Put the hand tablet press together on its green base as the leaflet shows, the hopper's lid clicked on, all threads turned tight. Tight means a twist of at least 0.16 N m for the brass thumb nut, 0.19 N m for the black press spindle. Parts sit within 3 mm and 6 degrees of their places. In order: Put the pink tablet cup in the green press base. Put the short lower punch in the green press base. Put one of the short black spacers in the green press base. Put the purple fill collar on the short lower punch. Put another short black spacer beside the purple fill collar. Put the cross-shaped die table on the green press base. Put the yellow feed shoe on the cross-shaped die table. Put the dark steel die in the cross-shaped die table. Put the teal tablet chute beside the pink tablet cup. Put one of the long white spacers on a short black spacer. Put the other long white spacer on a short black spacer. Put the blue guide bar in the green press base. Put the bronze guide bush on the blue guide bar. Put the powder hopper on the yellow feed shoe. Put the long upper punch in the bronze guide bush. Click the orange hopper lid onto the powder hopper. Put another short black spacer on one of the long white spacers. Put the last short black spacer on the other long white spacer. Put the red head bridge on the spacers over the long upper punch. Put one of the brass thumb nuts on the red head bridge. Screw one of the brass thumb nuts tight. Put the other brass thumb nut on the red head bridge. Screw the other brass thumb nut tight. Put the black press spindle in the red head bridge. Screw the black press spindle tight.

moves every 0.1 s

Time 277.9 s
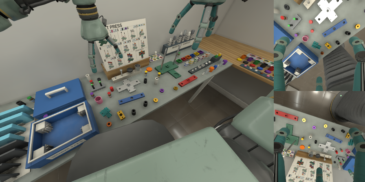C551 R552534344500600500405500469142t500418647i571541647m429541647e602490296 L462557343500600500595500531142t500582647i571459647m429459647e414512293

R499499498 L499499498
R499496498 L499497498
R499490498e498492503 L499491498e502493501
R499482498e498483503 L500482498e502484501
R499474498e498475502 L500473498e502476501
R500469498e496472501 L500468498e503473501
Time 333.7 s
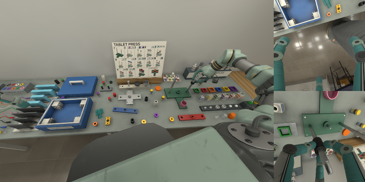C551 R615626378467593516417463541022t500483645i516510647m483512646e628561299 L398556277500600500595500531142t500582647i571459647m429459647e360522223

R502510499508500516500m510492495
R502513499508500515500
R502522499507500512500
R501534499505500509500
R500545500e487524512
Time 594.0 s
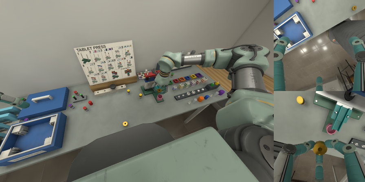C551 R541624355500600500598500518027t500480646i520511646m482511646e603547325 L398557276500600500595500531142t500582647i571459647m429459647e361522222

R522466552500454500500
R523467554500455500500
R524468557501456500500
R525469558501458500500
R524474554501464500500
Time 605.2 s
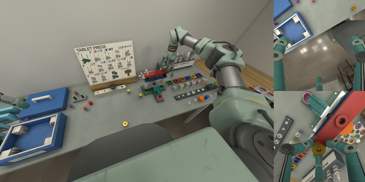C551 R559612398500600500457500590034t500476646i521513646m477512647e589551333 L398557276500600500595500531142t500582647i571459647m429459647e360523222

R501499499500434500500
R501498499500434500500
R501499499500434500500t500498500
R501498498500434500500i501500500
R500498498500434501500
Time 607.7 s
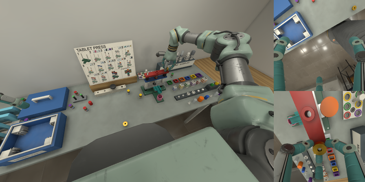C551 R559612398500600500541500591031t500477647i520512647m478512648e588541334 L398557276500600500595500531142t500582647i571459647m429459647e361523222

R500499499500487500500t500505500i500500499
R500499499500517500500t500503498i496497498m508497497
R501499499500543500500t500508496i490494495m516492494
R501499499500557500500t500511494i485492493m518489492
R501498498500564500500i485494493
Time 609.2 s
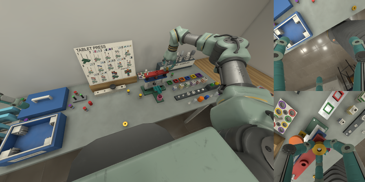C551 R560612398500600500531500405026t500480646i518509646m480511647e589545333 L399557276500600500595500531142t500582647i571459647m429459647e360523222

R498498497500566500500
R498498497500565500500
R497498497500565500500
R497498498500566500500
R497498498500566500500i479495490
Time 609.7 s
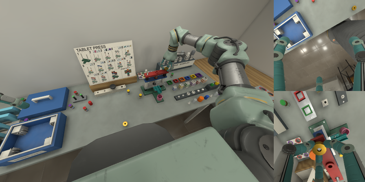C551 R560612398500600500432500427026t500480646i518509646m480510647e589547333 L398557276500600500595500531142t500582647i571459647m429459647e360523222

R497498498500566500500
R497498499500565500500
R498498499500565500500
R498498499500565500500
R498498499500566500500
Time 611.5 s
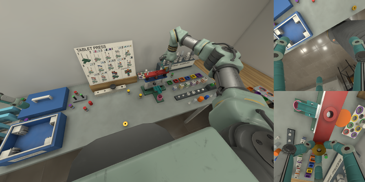C551 R559612398500600500493500600026t500480646i516511646m478510647e589553333 L399557276500600500595500531142t500582647i571459647m429459647e361523222

R501498499501492500500t500499500i501501500m499501500
R501499499500479500500t500497500i502501500m498501500
R501499499500462500500t500497499i503502499m497502499
R501499499500447500500t500495500i506503500m496503500
R500498498500438501500t500495499m498503499
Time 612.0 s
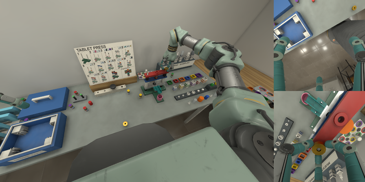C551 R559612398500600500453500588035t500475646i520513646m475512647e589552334 L398557276500600500595500531142t500582647i571459647m429459647e361523222

R500498498500435501500t500496500m500502500
R500498498500434500500t500499500i502500500
R500499498500434500500m501501500
R500499498500434500500
R500499499500434500500
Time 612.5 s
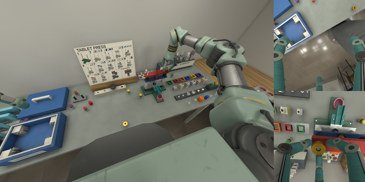C551 R559612398500600500400500502041t500472646i524514646m475514647e589549334 L399557276500600500595500531142t500582647i571459647m429459647e361523222

R500498499500434500500
R500499499500434500500
R501498498500434500500
R500498498500434501500
R500499498500434501500
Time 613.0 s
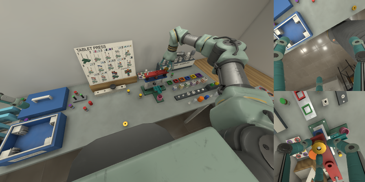C551 R559612398500600500451500413041t500472646i524514646m475514647e589546334 L399557276500600500595500531142t500582647i571459647m429459647e361523222

R500499499500435500500
R501498499501434500500
R500498498500434500500
R501499498500434500500
R500499499500434500500
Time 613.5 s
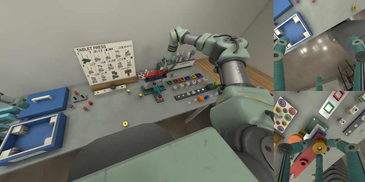C551 R559612398500600500552500415041t500472646i524514646m475514647e588544334 L399557276500600500595500531142t500582647i571459647m429459647e361523222

R500498499500434501500
R500498498500434501500
R500499498500434500500
R501499498500434500500
R500498499500434500500
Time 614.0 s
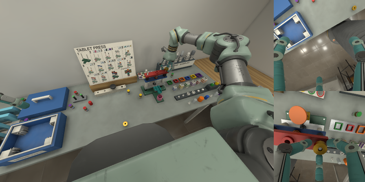C551 R559612398500600500600500505041t500472646i524514646m475514647e588543334 L399557276500600500595500531142t500582647i571459647m429459647e361523222

R500498499500434500500
R500499499500434500500t500505500i496498500m505498500
R500499498500434501500
R501499498500439501500t500505500i496498500m504497500
R501498498500449500500t500505500i496498500m504497500
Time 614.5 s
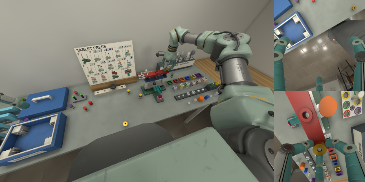C551 R559612398500600500545500589033t500477646i521512646m478512647e588541334 L399557276500600500595500531142t500582647i571459647m429459647e361523222

Rt500505500i496498500m501500500
R499498499500502500500t500505500i500499500
R499499499500531500500t500503498i496496498m507497497
R500499499500551500500t500508496i489492494m515492493
R500499499500561500500t500514493i482489490m521487489
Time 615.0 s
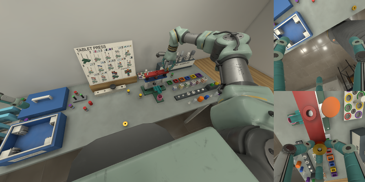C551 R559612398500600500553500585028t500479646i519511646m479512647e587541334 L398557276500600500595500531142t500582647i571459647m429459647e361523222

R500498499500565500500t500515493i481490490
R500498498500566500500
R500498498501566500500
R500498498501566500500
R500498498500566500500i480491490m518488490
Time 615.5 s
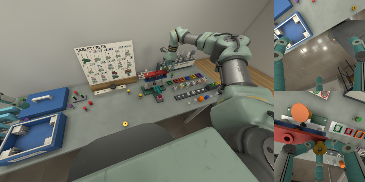C551 R559612398500600500600500495027t500480646i519511646m481511646e589543333 L399557276500600500595500531142t500582647i571459647m429459647e361523222

R500498498500566500500
R500498498500566500500
R500498498500565500500
R499498497500565500500
R499498497500566500500
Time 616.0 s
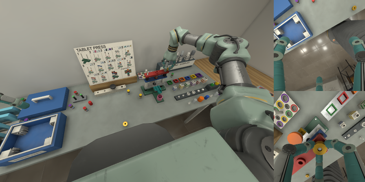C551 R559613398500600500545500411027t500480646i519510646m481511646e589545333 L399557276500600500595500531142t500582647i571459647m429459647e360523222

R499498497499566500500
R499498497499566500500
R499498497500566500500i480493490m517488490
R499498497500566500500
R499498497500565500500
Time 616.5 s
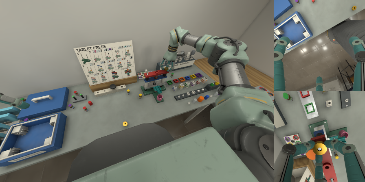C551 R559613398500600500443500418027t500480646i519511646m480510646e589547333 L399557276500600500595500531142t500582647i571459647m429459647e360523222

R498498497499565500500
R498498497500566500500
R498498498500566500500
R498498498500566500500
R498498498500566500500
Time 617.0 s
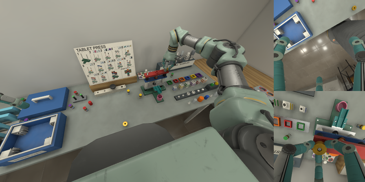C551 R559613398500600500400500509027t500480646i518511646m480509646e589550333 L398557276500600500595500531142t500582647i571459647m429459647e360523222

R498498498500566500500
R498498498500565500500
R498498498500565500500
R498498498500560500500
R498498499500552500500
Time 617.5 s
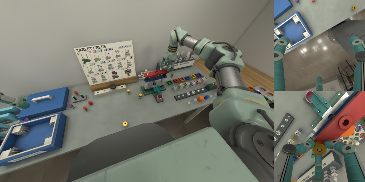C551 R559613398500600500458500591027t500480646i518511646m479509646e589553333 L398557276500600500595500531142t500582647i571459647m429459647e360523222

R499498499500536500500
R499498499501519500500
Ri483491491m520491490
hold
hold
R499498499500499501500t500511495i487493494m515493493
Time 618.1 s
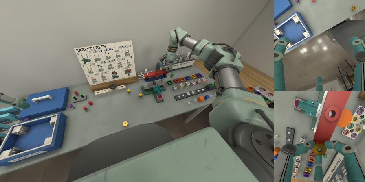C551 R559613398500600500490500600027t500480646i518511646m479509646e589554333 L398557276500600500595500531142t500582647i571459647m429459647e360523222

R499498499500497501500t500504498i495498498m505497498
R499498499500485500500t500499500i501500500m499500500
R499498499500470500500t500498500i502501500m499501500
R500498498500454500500t500497500i503501500m498502500
R500498498500444500500t500497500i504502500m498503500
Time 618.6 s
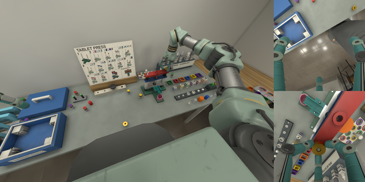C551 R559613398500600500458500591032t500477647i520512646m476510647e589553333 L398557276500600500595500531142t500582647i571459647m429459647e361523222

R501498498500438500500t500495500i504502500m498503500
R501499499500437500500m499502500
R501499499500436501500i502500501m500502500
R500499499500436501500
R500499498500436500500
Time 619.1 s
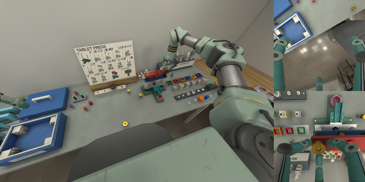C551 R559613398500600500401500512041t500472647i524514647m475514647e589550333 L399557276500600500595500531142t500582647i571459647m429459647e361523222

R500498498500436500500i501500500
R500498499500436500500
R500498499500436500500
R501499498500436500500
R500498498500436501500
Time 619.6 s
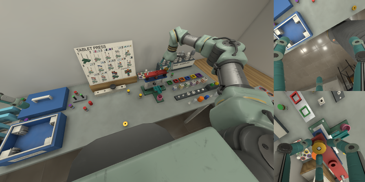C551 R559613398500600500439500421041t500472647i525514647m475514647e589547334 L399557276500600500595500531142t500582647i571459647m429459647e361523222

R500499498500436501500
R500499499500436501500
R500498499501436500500
R501498499501436500500
R501498498500436500500
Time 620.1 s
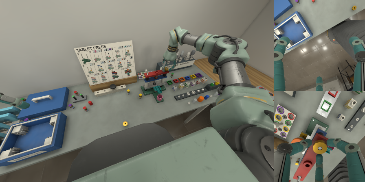C551 R559612398500600500537500407041t500472647i525514647m475514647e588545334 L399557276500600500595500531142t500582647i571459647m429459647e361523222

R501499498500436500500
R500498498500436500500
R500499499500436500500
R500499499500436501500
R500499499500436501500
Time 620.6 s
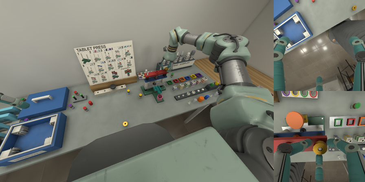C551 R559613398500600500599500485041t500472647i525514647m475514647e588543334 L399557276500600500595500531142t500582647i571459647m429459647e361523222

R500498498500436500500
R500498498500436500500t500504500i496498500m504498500
R500498498500436500500t500505500i495498500m505498500
R500499499500437500500t500505500i495498500m505497500
R501499499500445500500t500505500i495497500m505497500
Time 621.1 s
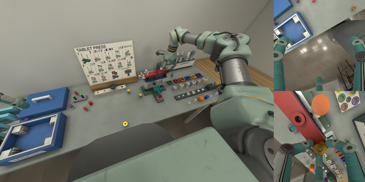C551 R559613398500600500564500577033t500476647i521512647m478512647e588542334 L399557276500600500595500531142t500582647i571459647m429459647e361523222

R500499499500458500500t500505500i495497500m501500500
R500499498500488501500t500505500i500499500m501501499
R500499498500518500500t500503498i495496497m507497497
R501499498500545500500t500508496i488493494m516491493
R501499499500559500500t500513493i480490489m521486489
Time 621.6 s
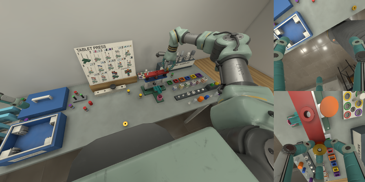C551 R559613398500600500557500582028t500480646i519510647m480512647e588542334 L399557276500600500595500531142t500582647i571459647m429459647e361523222

R500498498500566500500t500514494i479490489m521486489
R500498498500567500500t500513494i479491489m520487489
R500498497500568500500i480492490
R500498497500568500500i479492490
R500498497500568500500m519486489
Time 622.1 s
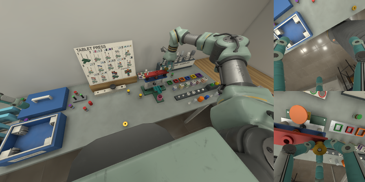C551 R559613398500600500599500489026t500480646i519510646m481512647e588543333 L399557276500600500595500531142t500582647i571459647m429459647e361523222

R500498497500568500500
R499498497500567500500i478493489
R499498496500567500500
R498498496500567500500
R498498496500568500500
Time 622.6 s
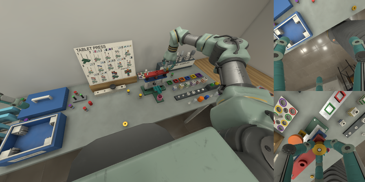C551 R560613398500600500536500407026t500480646i519510646m480511647e589545333 L399557276500600500595500531142t500582647i571459647m429459647e360523222

R498498497499568500500
R498498497499568500500i479494490
R497498497500567500500
R497498498500567500500
R497498498500567500500
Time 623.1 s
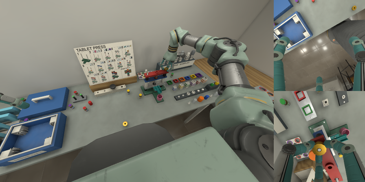C551 R560613398500600500433500425026t500480646i518510646m480510647e589548333 L398557276500600500595500531142t500582647i571459647m429459647e360523222

R497498498500568500500
R497498499500568500500
R498498499500567500500i479495490
R498498499500567500500
R498498499500567500500
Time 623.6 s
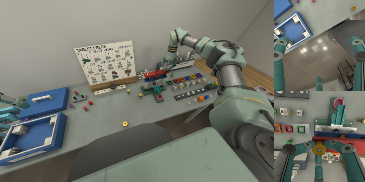C551 R559613398500600500403500525026t500480646i517510646m479510647e589550334 L398557276500600500595500531142t500582647i571459647m429459647e360523222

R498498500500568500500
R499498500500568500500
R499498500501568500500
R500498500501564500500
R500498499501549500500e496518501
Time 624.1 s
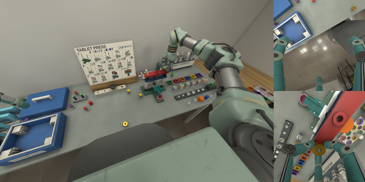C551 R559613398500600500477500597026t500480646i516511646m478509647e589554334 L398557276500600500595500531142t500582647i571459647m429459647e361523222

R500498499500533500500t500514493i482493490m522490489e492527501
R500498499500522500500e489533500
R501498499500519500500
R501498498500514500500
R501498498500508500500
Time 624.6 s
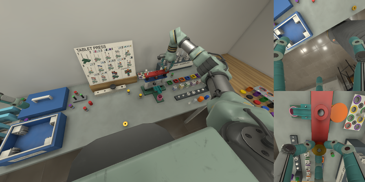C551 R559613398500600500518500598026t500480646i517511646m479510647e586565333 L399557276500600500595500531142t500582647i571459647m429459647e361523222

hold
hold
Rt500512495i482493491m520489490
Rt500506498i491497496m510495496
R501498499500497500500t500499500i499500500m500500501
R501498499500485500500t500498500i501501500m499501500
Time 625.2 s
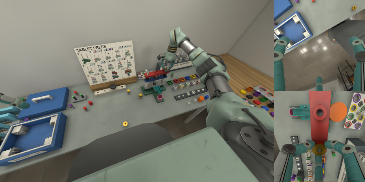C551 R559613398500600500518500598029t500479646i518512647m478511648e586566333 L399557276500600500595500531142t500582647i571459647m429459647e361523222

R501498499500470500500t500497500i502501500m498501500
R501498499500454501500t500497499i503502499m497502499
R500499499500442501500t500495500i505502500m497503500e502487500
R500499499500436501500t500495500i505502500m499502499
R500499498500434500500t500497501m500502500
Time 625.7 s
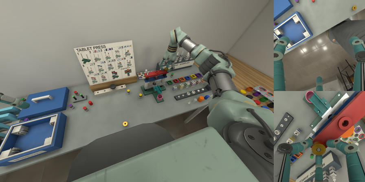C551 R559613398500600500440500580040t500472646i523515646m475513647e588561333 L398557276500600500595500531142t500582647i571459647m429459647e361523222

R501498498500434500500
R500498498500434500500i501500500
R500498498500434501500
R500499499500434501500
R500499499500433501500
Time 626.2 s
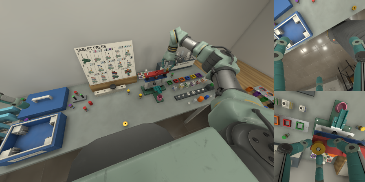C551 R559613398500600500401500485041t500472647i524515646m475514647e589557333 L399557276500600500595500531142t500582647i571459647m429459647e361523222

R500499499500433500500
R500498498501434500500
R501498498501434500500
R501498498500434500500
R500498499500434500500t500504500i497498500m504498500
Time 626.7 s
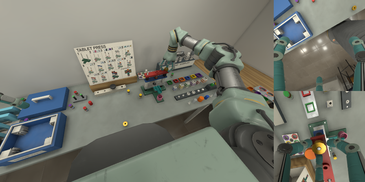C551 R559613398500600500466500406041t500472647i524515646m475514647e589553333 L399557276500600500595500531142t500582647i571459647m429459647e361523222

R500499499500434500500t500505500i496497500m505497500
R500499499500435501500t500505500m505497500
R501499498500443500500t500505500i496497500m505497500
R500498498500454500500t500505500i496497500m505497500
R500498498500472500500t500499500i500499500m505497500
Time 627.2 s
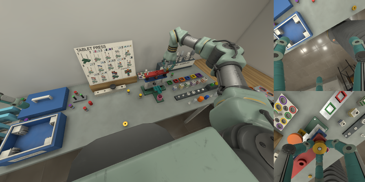C551 R559613398500600500554500416029t500478647i520513647m481511648e589550333 L398557276500600500595500531142t500582647i571459647m429459647e361523222

R500498498500490500500t500506497i494495496m507496496
R500499499500510500500t500512495i486491493m513493493
R500499499500527500500t500513495i486490493m513493493
R500498499500542500500t500511495
R500498499500553500500m512491493
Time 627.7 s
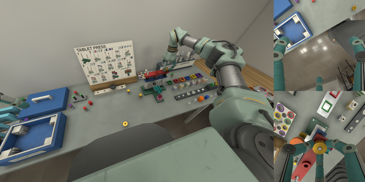C551 R559613398500600500523500403027t500479646i520512646m483511647e589551333 L399557276500600500595500531142t500582647i571459647m429459647e361523222

R501498498500558500500
R501498498500559500500i486492494m511491494
R501498498500560500500
R500498498500560500500
R500498498500560499500
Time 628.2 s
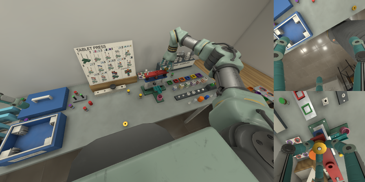C551 R559613398500600500434500425027t500478646i519511646m483510646e589553333 L399557276500600500595500531142t500582647i571459647m429459647e361523222

R500498497500560499500e495512501
R500498497500560500500t500513495m513492493
R500498497500560500500t500514494i485491492m515491492
R500498497500560500500t500516493i484490491m517490490
R500498496500559500500i481493491m515485490
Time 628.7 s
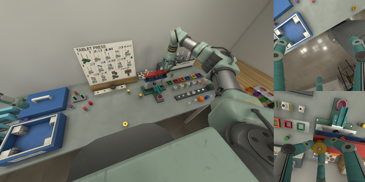C551 R560613398500600500401500512027t500478646i522506646m486514646e589557333 L399557276500600500595500531142t500582647i571459647m429459647e361523221

R499498496500552500500i479497491m512481490
R498498497500541500500t500516493i478501492m512479490
R499498498500525500500i479505492m511476489
R499498499i480508493m509473489
Ri479510493m508471489
